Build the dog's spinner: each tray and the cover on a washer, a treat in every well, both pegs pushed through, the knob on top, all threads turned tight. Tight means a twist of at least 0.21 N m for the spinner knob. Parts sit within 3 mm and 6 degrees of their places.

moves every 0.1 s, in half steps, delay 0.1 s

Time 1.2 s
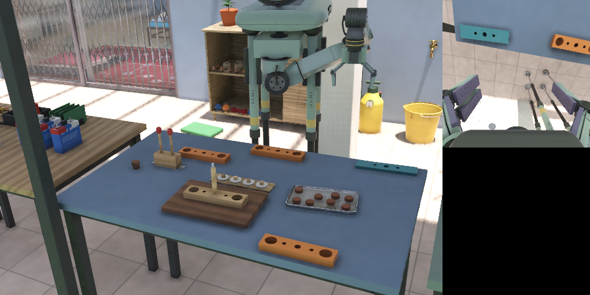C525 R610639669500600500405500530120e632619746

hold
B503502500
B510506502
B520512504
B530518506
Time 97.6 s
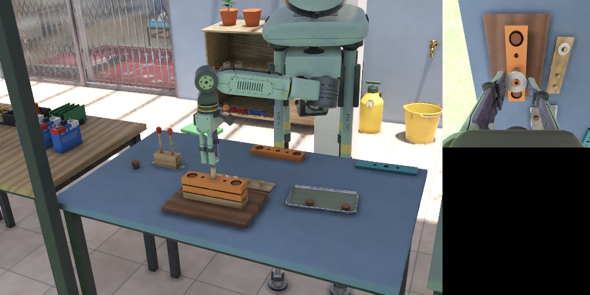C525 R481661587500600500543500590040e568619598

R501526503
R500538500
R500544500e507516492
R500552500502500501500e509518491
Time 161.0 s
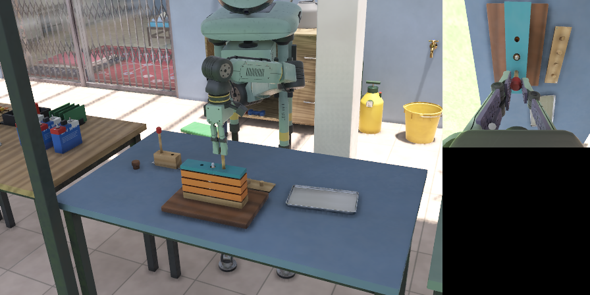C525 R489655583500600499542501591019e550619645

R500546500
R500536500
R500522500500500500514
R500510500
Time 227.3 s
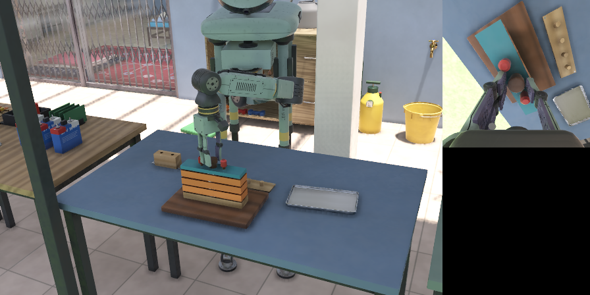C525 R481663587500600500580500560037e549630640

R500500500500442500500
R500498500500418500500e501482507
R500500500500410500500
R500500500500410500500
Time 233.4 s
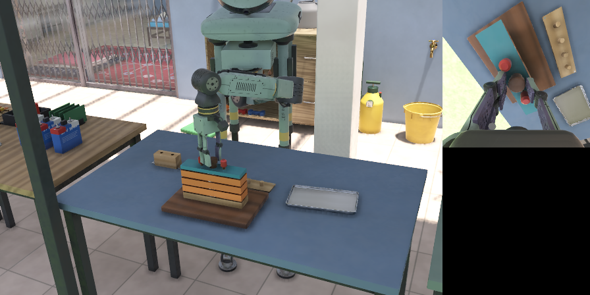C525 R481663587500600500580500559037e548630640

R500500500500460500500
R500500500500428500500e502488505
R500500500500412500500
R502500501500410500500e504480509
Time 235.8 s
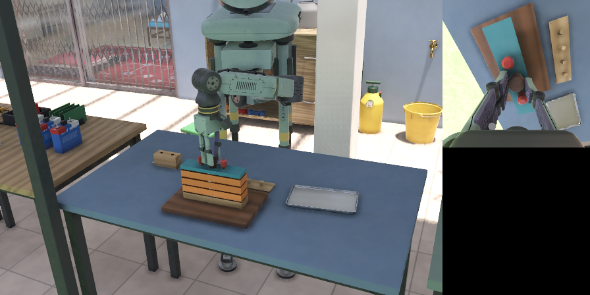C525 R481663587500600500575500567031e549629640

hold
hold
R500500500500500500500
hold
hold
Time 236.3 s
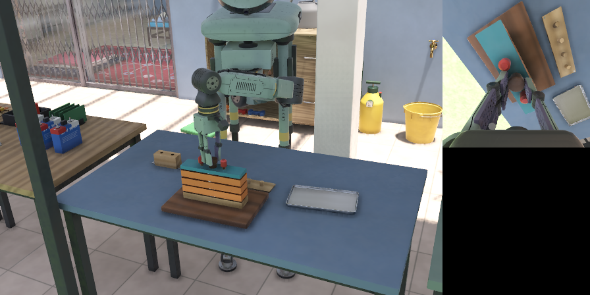C525 R481663587500600500580500559030e548630640

hold
R500500500500500500510
R500500500500500500508
hold
hold
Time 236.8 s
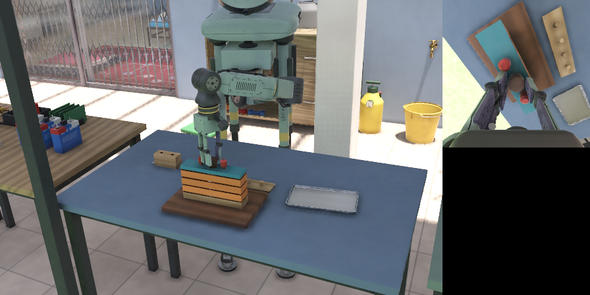C525 R481663587500600500581500559037e548630640

R500500500500496500500
R498502499500468500500e501472510
R498502499500432500500e503462515
R500500500500414500500
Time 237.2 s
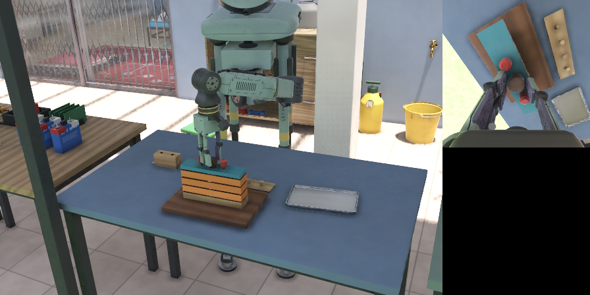C525 R481663587501600500575500566038e549628641

R502502501500410500500e502484508
R500500500499410502500
R500498500499414502500
R500500500500442500500
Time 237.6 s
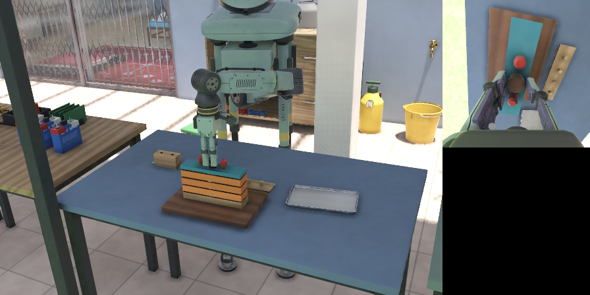C525 R481663587500600500520500598038e549623643

hold
hold
R500500500500500500477
hold
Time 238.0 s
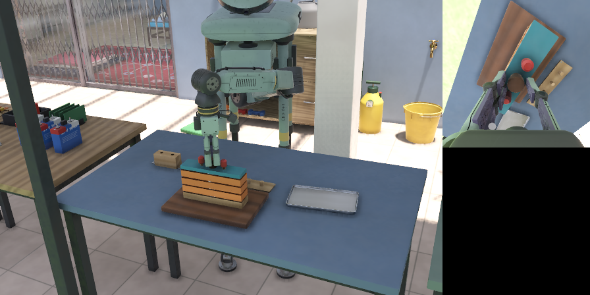C525 R481663587501600500494500600038e549623643

R500500500
hold
hold
hold
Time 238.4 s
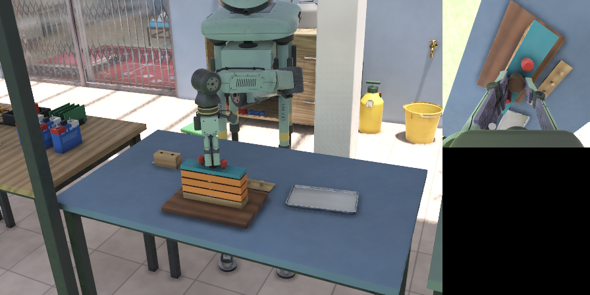C525 R481663587501600500494500600030e549623643

R500500500500504500500
R500500500500534500500
R500500500500570500500
R500500500502588501500e499518493
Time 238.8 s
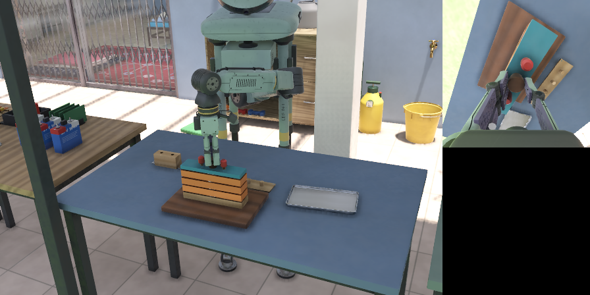C525 R481663587501600500503500600031e549623643

R499500502502592501500
R500502500500592500500e501518494
R497502501500590500500
R497502501500560500500
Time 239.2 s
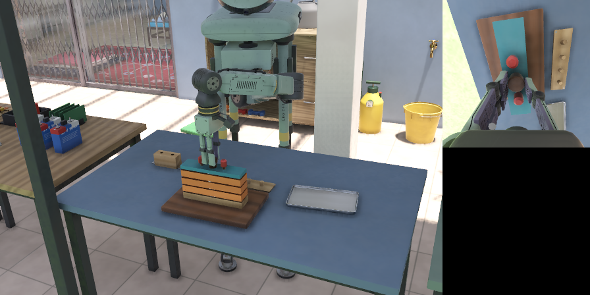C525 R481663587500600500562500578031e549627641

hold
R500504500500506500500
hold
R500500500500500500500
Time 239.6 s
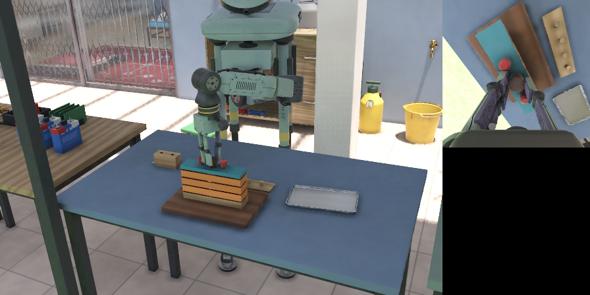C525 R481663587501600500580500559030e549629641

hold
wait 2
R500500500500500500510
R500500500500500500509
hold
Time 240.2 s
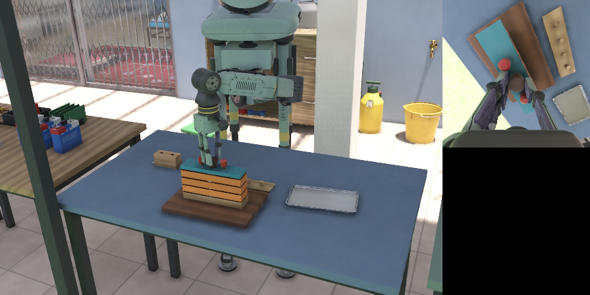C525 R481663587501600500581500559032e549629641

hold
hold
R500490500
R498476499
R499448502
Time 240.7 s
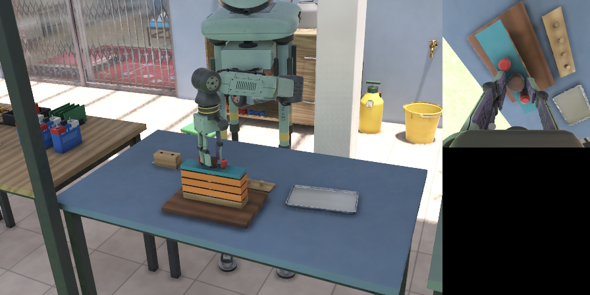C525 R481662587501600500580500559039e548629641

R501422507e484460509
R506410526e493452517
R514416551e512458525
R520438572e534470530
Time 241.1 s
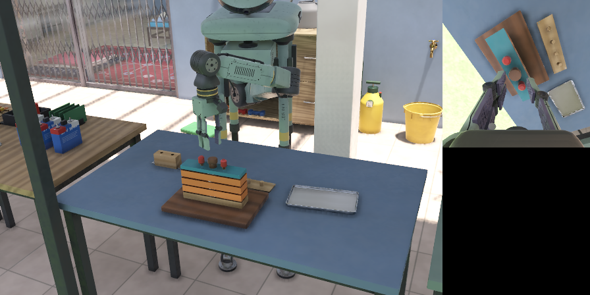C525 R481647590500600500581500559039e546621642

R523460588502500501531e550480534
R524476590e554488534
R522486580e546494529
R516490559e532496522
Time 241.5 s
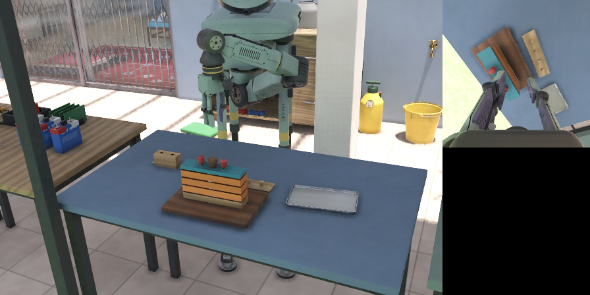C525 R486637607500600499581501559042e555616649

R510494540
R505498521
hold
hold
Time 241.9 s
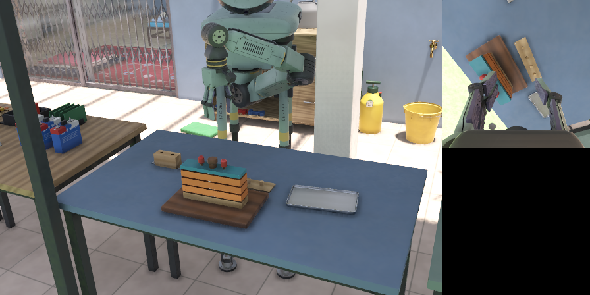C525 R488636616500600499580500559070e560616653

hold
hold
hold
hold
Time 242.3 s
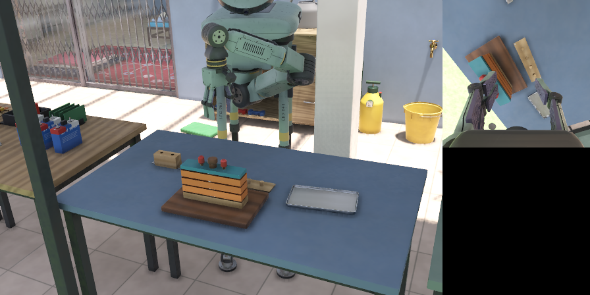C525 R488636616500600500580500559070e560616653

hold
hold
hold
hold
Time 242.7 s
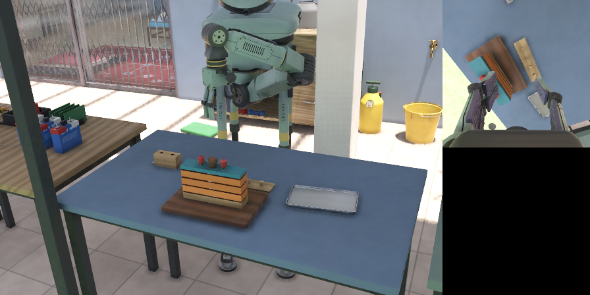C525 R488636616500600500580500559070e560616653

hold
hold
hold
hold
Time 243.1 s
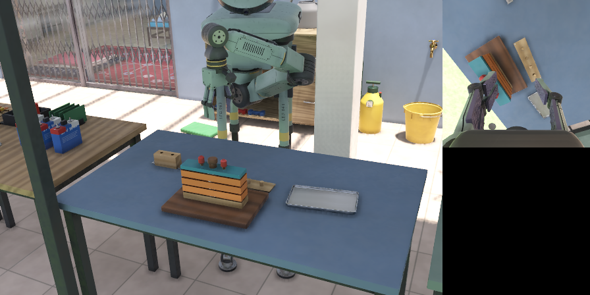C525 R488636616500600500580500559070e560616653

done
